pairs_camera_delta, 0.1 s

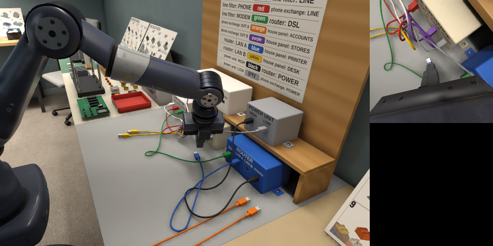R 46 62 780, -4 64 77, 99 -4 9, 0. Base. Camera 486, 1 -88 -48

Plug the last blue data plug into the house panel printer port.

position x=-1 y=+0 z=+3 rotation rx=+0.5 ry=-2.4 rz=-1.1
